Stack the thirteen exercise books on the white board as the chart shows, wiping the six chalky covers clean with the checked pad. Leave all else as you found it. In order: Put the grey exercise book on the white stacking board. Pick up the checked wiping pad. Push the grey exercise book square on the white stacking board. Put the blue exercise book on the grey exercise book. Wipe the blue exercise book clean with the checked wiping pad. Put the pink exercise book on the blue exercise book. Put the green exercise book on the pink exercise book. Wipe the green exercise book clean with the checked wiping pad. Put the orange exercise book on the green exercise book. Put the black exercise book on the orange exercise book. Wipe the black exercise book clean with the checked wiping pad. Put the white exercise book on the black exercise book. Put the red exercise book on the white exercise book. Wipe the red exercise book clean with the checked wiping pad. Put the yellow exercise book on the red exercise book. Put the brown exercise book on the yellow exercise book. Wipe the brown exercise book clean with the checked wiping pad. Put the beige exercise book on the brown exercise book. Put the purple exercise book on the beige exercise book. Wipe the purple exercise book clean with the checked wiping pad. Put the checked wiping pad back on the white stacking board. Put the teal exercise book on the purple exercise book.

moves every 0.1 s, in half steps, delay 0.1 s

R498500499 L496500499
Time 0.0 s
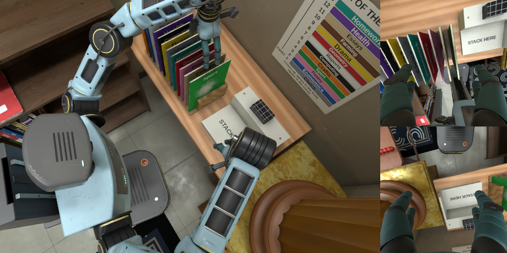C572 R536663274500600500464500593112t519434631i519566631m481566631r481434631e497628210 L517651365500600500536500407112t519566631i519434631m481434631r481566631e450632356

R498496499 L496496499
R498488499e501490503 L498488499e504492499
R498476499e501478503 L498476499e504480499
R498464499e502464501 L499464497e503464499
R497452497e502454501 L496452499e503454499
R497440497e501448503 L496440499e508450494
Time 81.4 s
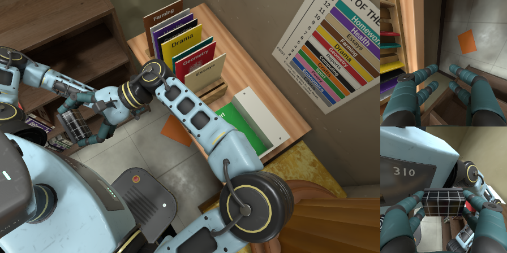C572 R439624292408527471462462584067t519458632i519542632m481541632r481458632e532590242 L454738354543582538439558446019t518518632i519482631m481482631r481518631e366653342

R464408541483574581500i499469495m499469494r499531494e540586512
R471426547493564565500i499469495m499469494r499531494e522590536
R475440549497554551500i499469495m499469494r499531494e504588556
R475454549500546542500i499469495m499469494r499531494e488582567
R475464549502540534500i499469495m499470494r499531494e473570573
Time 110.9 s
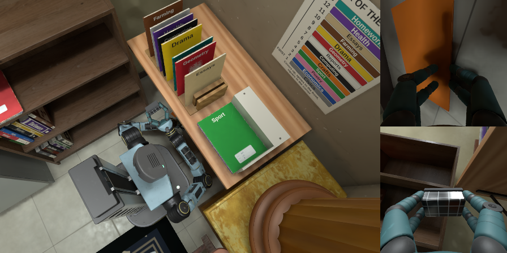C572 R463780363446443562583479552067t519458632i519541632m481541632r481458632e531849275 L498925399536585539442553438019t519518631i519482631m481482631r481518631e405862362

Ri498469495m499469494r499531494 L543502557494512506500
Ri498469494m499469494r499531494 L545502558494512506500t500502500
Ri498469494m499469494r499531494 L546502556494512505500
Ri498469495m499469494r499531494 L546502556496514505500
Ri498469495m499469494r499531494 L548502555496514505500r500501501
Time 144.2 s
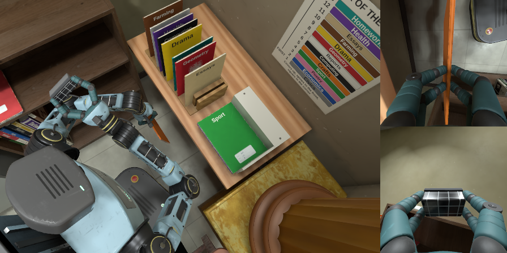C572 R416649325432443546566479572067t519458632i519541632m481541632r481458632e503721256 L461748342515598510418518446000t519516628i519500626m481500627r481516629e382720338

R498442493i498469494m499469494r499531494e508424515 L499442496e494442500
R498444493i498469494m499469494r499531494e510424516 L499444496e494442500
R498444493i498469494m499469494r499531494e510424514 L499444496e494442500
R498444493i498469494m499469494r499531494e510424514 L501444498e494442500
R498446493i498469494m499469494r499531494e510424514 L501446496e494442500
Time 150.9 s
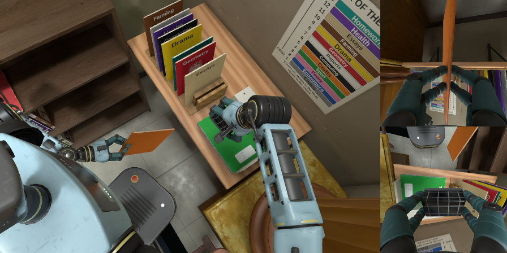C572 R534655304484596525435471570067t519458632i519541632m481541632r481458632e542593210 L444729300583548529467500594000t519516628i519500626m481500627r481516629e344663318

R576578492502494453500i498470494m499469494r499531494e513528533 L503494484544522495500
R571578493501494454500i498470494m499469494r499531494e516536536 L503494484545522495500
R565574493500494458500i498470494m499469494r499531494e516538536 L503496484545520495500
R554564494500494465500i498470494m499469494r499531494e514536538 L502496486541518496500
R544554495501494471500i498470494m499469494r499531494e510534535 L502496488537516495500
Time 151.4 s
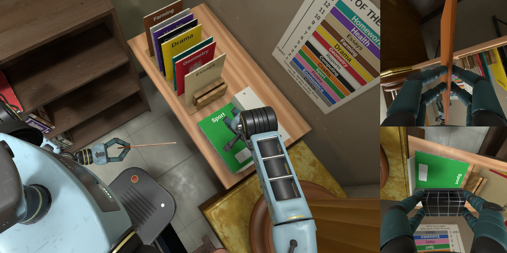C572 R550671303514596525426493567067t519458632i519541632m481541632r481458632e546601211 L444727298589535529483468593000t519516628i519500626m481500627r481516629e344665316

R529538494500496479500i498470494m499469494r499531494e506526533 L501496490530512497500
R516524495i498470494m499469494r499531494e505518533 L501498490524510497500
Ri498470494m499469494r499531494
Ri498470494m499469494r499531494 Li500512493
R501502496501500498500i498470494m499469494r499531494
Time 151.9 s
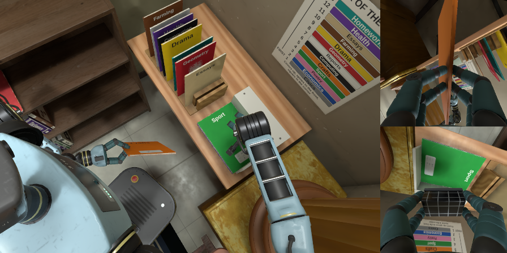C572 R554676303522594526425500566067t519458632i519541632m481541632r481458632e547605211 L445726297591530528488455588000t519516628i519500625m481500627r481516629e345666316

Ri498470494m499469494r499531494 L501500496503500499500
Ri498470494m499469494r499531494
Ri498470494m499469494r499531494
Ri498470494m499469494r499531494
Ri498470494m499469494r499531494 L500498494504502499500
Ri498470494m499469494r499531494 L503496490511504499500
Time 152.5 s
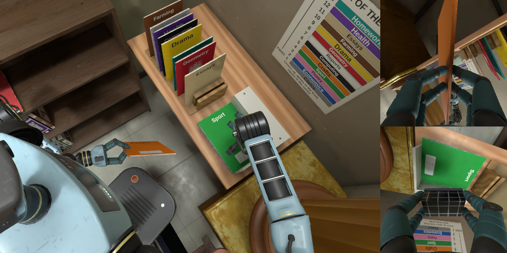C572 R554676303523594526425500566067t519458632i519541632m481541632r481458632e547605211 L445726296592529528488454588000t519516628i519500625m481500627r481516629e345666316

Ri498470494m499469494r499531494 L506494487518508497500
Ri498470494m499469494r499531494 L509490486526510498500
Ri498470494m499469494r499531494 L519480481533514495500
Ri498470494m499469494r499531494 L529472475539520497500
Ri498470494m499469494r499531494 L543460469540524498500m500523483r500470482
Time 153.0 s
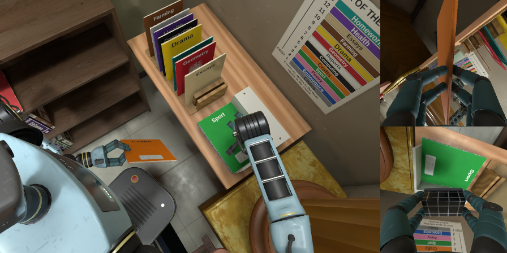C572 R554676303523594526425500566067t519458632i519541632m481541632r481458632e547605211 L447723294594523525494439579000t519517628i519500625m481500627r481516629e345667315

Ri498470494m499469494r499531494 L557452465540528500500
Ri498470494m499469494r499531494 L569442460540530500500
Ri498470494m499469494r499531494 L579434455537534501500e521512519
Ri498470494m499469494r499531494 L586430453535534500500
R500500494i498470494m499469494r499531494 L591428455534534500500
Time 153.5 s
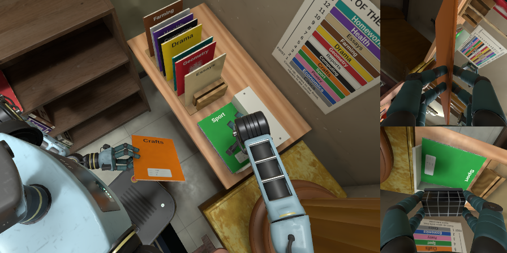C572 R554676303523594526425500566067t519458632i519541632m481541632r481458632e547605211 L461712286598519510509420559000t519517628i519500625m481500627r481516629e348671315

Ri498470494m499469494r499531494 L596428459534530498500
Ri498470494m499469494r499531494 L600432466533524495500
Ri498470494m499469494r499531494 L603442477533512494500
Ri498470494m499469494r499531494 L605454493531502493500
Ri498470494m499469494r499531494 L603468507530488492500
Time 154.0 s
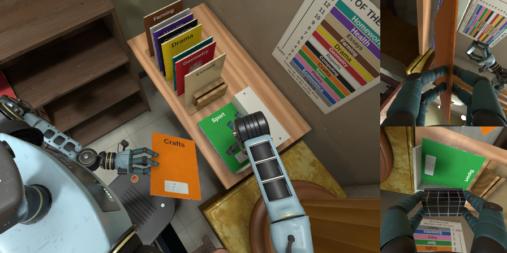C572 R554676303523594526425500566067t519458632i519541632m481541632r481458632e547605211 L479700281599516501515409539000t519517628i519500625m481500627r481516629e357679315

Ri498470494m499469494r499531494 L599480520528478492500
Ri498470494m499469494r499531494 L593490531527470494500e586542478
Ri498470494m499469494r499531494 L589498536525466493500
Ri498470494m499469494r499531494 L586502539525462495500t500488495i500511494m500522484
Ri498470494m499469494r499531494 L584504540523462494500
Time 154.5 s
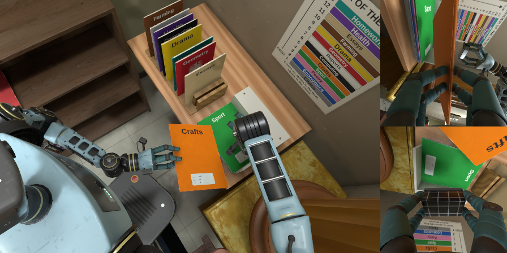C572 R554676303523594526425500566067t519458632i519541632m481541632r481458632e547605211 L498697286598510519505403522000t519517628i519500625m481501627r481516629e375689309

Ri498470494m499469494r499531494 L582506540522460496500
Ri498470494m499469494r499531494 L579506537521462498500
Ri498470494m499469494r499531494 L573506535521464500500
Ri498470494m499469494r499531494 L564506530519470500500
Ri498470494m499469494r499531494 L553506525515474500500
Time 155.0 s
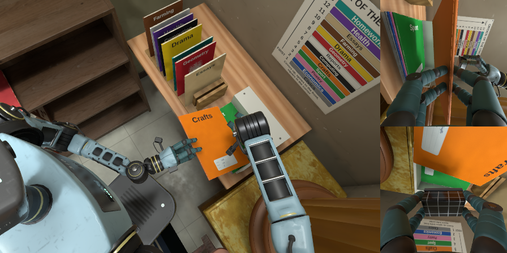C572 R554676303523594526425500566067t519458632i519541632m481541632r481458632e547605211 L514697295590503544500400507000t519517628i519500625m481501627r481516629e393695299

Ri498470494m499469494r499531494 L542504519513480500500
Ri498470494m499469494r499531494 L529504513508484500500
Ri498470494m499469494r499531494 L519504506506490502500
Ri498470494m499469494r499531494
Ri498470494m499469494r499531494
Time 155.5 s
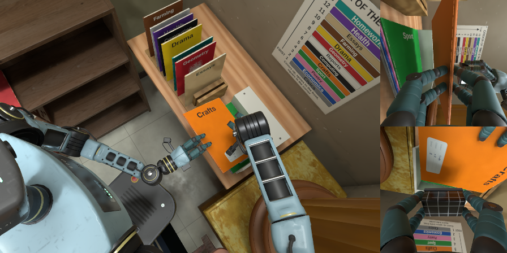C572 R554676303523594526425500566067t519458632i519541632m481541632r481458632e547605211 L521698299583500555500400500000t519517628i519500625m481501627r481516629e404694294

Ri498470494m499469494r499531494
Ri498470494m499469494r499531494 L501500498
Ri498470494m499469494r499531494
Ri498470494m499469494r499531494
Ri498470494m499469494r499531494
Ri498470494m499469494r499531494 L499502496
Ri498470494m499469494r499531494 L500504494i500510495m500521485r500469481
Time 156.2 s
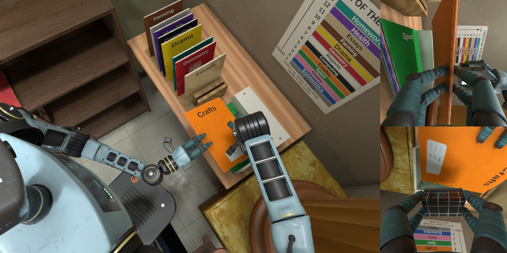C572 R554676303523594526425500566067t519458632i519541632m481541632r481458632e547605211 L522698300583500555500400500000t519517628i519500625m481501626r481516629e405694294

Ri498470494m499469494r499531494
Ri498470494m499469494r499531494
Ri498470494m499469494r499531494
Ri498470494m499469494r499531494
Ri498470494m499469494r499531494
Ri498470494m499469494r499531494
Ri498470494m499469494r499531494 Le506494527
Ri498470494m499469494r499531494 Le516488549
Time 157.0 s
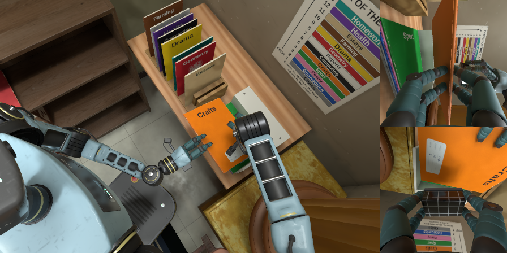C572 R554676303523594526425500566067t519458632i519541632m481541632r481458632e547605211 L522698299583500555500400500000t519517628i519500625m481501627r481516629e405694294

Ri498470494m499469494r499531494 Le526482566
Ri498470494m499469494r499531494 Le532476573
Ri498470494m499469494r499531494 L505510497
Ri498470494m499469494r499531494 L511522497
Ri498470494m499469494r499531494 L521542494502498501500
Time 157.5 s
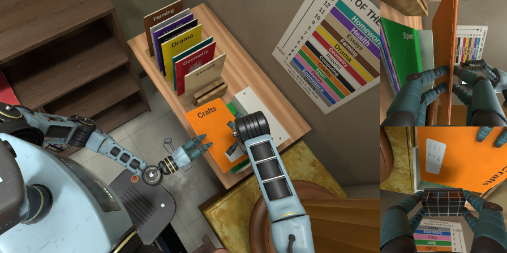C572 R554676303523594526425500566067t519458632i519541632m481541632r481458632e547605211 L522699299583500556500400500000t519517628i519500626m481500627r481516629e410691303

Ri498470494m499469494r499531494 L530558492
Ri498470494m499469494r499531494 L534568492500498500500
Ri498470494m499469494r499531494 L534574492499498502500
Ri498470494m499469494r499531494 L527570494496498505500e541486490
Ri498470494m499469494r499531494 L521566494493500508500t500487494m500521486r500469480e539484502
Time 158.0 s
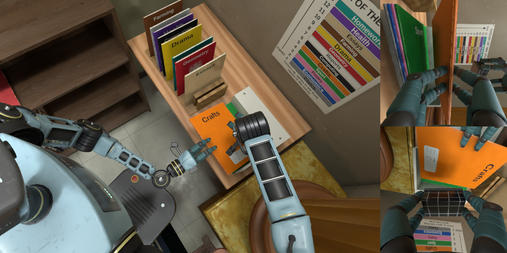C572 R554676303523594526425500566067t519458632i519541632m481541632r481458632e547605211 L528712298582500557500400500000t519517628i519500626m481500627r481516629e418690298

Ri498470494m499469494r499531494 L513562498490500514500e532484512
Ri498470494m499469494r499531494 L509560499488500517500e524484516
Ri498470494m499469494r499531494 L505558497488502517500e522486517
Ri498470494m499469494r499531494 L503556497488502517500e519486519
Ri498470494m499469494r499531494 L503546497491502514500e517486518
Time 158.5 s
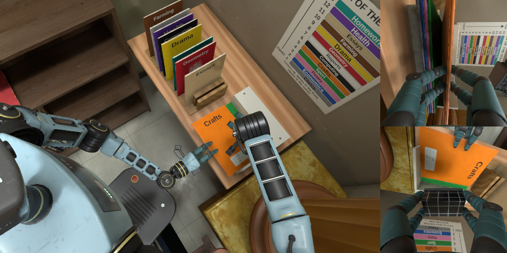C572 R554676303523594526425500566067t519458632i519541632m481541632r481458632e547605211 L530724298582512556510401507000t519516628i519499627m481499628r481515629e424687299

Ri498470494m499469494r499531494 L503534497492502512500t500491496i500510494m500519487r500475486e514488517
Ri498470494m499469494r499531494 Lt500497499i500505498m500508496r500490496
Ri498470494m499469494r499531494 Lt500502500i500500499m500500499r500501500
Ri498470494m499469494r499531494 L501502496t500504501i500498500m500498500r500504501
Ri498470494m499469494r499531494 L501498496t500504500i500497499m500497499r500504500
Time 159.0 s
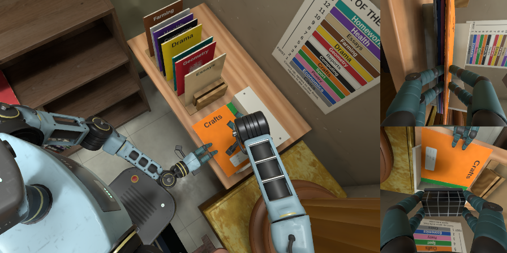C572 R554676303523594526425500566067t519458632i519541632m481541632r481458632e547605211 L531728298581518555515402511004t519517628i519497627m481497629r481516629e426686299

Ri498470494m499469494r499531494 L498494493t500503500
Ri498470494m499469494r499531494 L490492491t500499500r500501500
Ri498470494m499469494r499531494 L476492482t500496500r500498500
Ri498470494m499469494r499531494 L462494474i500501500
Ri498470494m499469494r499531494 L461492471502502501500
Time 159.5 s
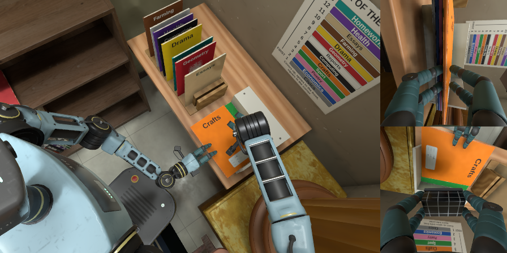C572 R554676303523594526425500566067t519458632i519541632m481541632r481458632e547605211 L529727297581519555516402511007t519517628i519494627m481494628r481518629e425686300

Ri498470494m499469494r499531494 L468488475m500501500
Ri498470494m499469494r499531494 L481476486502506501500
Ri498470494m499469494r499531494 L492464493500506500500
Ri498470494m499469494r499531494 L509466505500506500500
Ri498470494m499469494r499531494 L527478513
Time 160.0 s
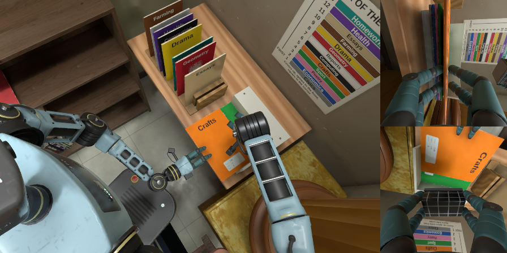C572 R554676303523594526425500566067t519458632i519541632m481541632r481458632e547605211 L524722294583519552517402510005t519516628i519494627m481494628r481517629e419687304

Ri498470494m499469494r499531494 L538492520i500502500
Ri498470494m499469494r499531494 L540498521i500502499
Ri498470494m499469494r499531494 L536500518
Ri498470494m499469494r499531494 L533500514
Ri498470494m499469494r499531494 L524502510
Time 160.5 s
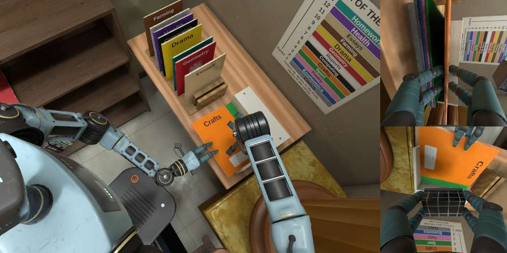C572 R554676303523594526425500566067t519458632i519541632m481541632r481458632e547605211 L531721298583519552516402510004t519516628i519495627m481494628r481517629e424685304

Ri498470494m499469494r499531494
Ri498470494m499469494r499531494
Ri498470494m499469494r499531494
Ri498470494m499469494r499531494 L501500498
Ri498470494m499469494r499531494
Ri498470494m499469494r499531494
Ri498470494m499469494r499531494
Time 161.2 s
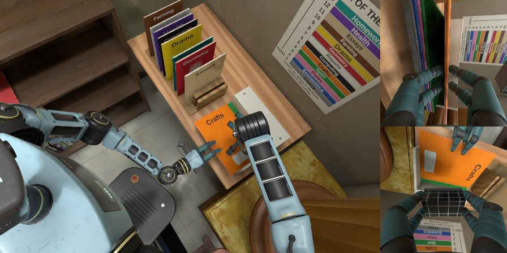C572 R554676303523594526425500566067t519458632i519541632m481541632r481458632e547605211 L533720299583519552516402510005t519516628i519495627m481494628r481517629e425685304

Ri498470494m499469494r499531494 L497504495
Ri498470494m499469494r499531494 L490506491
Ri498470494m499469494r499531494 L487512488t500509501i500483502m500484501r500508501
Ri498470494m499469494r499531494 L485520487t500511502i500476503m500479502r500510501
Ri498470494m499469494r499531494 L488526490t500510503i500473503m500480502r500510502
Ri498470494m499469494r499531494 L494526494t500506502i500479501m500486501
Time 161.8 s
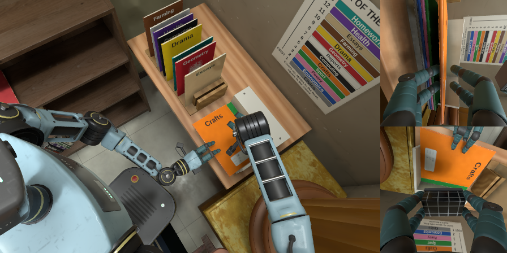C572 R554676303523594526425500566067t519458632i519541632m481541632r481458632e547605211 L531722298583519552516402510029t519524629i519479629m481480630r481524630e424686303

Ri498470494m499469494r499531494 L495522494i500494501m500491500r500504501
Ri498470494m499469494r499531494 L497516495i500502501m500496501
Ri498470494m499469494r499531494 Lt500501500m500500501
Ri498470494m499469494r499531494
Ri498470494m499469494r499531494
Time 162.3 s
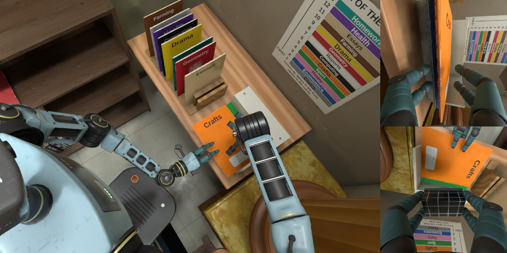C572 R554676303523594526425500566067t519458632i519541632m481541632r481458632e547605211 L530726297583519552516402510042t519528631i519470631m481470631r481528631e424686302

Ri498470494m499469494r499531494 Lm500501500
Ri498470494m499469494r499531494
Ri498470494m499469494r499531494
Ri498470494m499469494r499531494 L499502497t500496501i500505500m500506500r500496501
Ri498470494m499469494r499531494 L486502490r500495501
Ri498470494m499469494r499531494 L470502480t500495500i500505500m500506500r500495500
Ri498470494m499469494r499531494 L461496476t500495500i500505500m500504500r500495500
Ri498470494m499469494r499531494 L461490477t500494498i500507498m500508498r500492498
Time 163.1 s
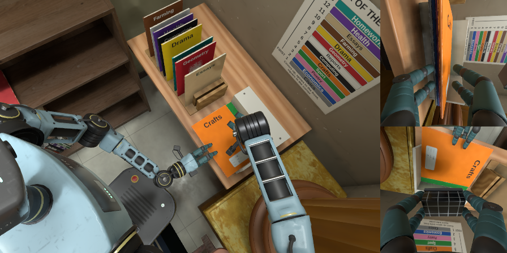C572 R554676303523594526425500566067t519458632i519541632m481541632r481458632e547605211 L528726296583519552516402510032t519524631i519476631m481477631r481524631e423687302

Ri498470494m499469494r499531494 L472478483t500498500i500503500m500502500r500497500
Ri498470494m499469494r499531494 L486470491501500498500
Ri498470494m499469494r499531494 L508474502
Ri498470494m499469494r499531494 L527486515m500499500r500501500
Ri498470494m499469494r499531494 L540494521e527484515
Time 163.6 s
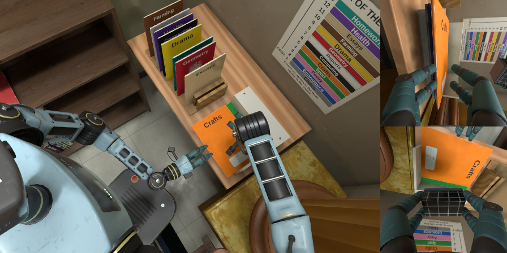C572 R554676303523594526425500566067t519458632i519541632m481541632r481458632e547605211 L524721294583519552516402510026t519521631i519479631m481480631r481521631e419688305

Ri498470494m499469494r499531494 L542500521
Ri498470494m499469494r499531494 L538500518
Ri498470494m499469494r499531494 L533500514
Ri498470494m499469494r499531494 L522502509
Ri498470494m499469494r499531494 L513502504
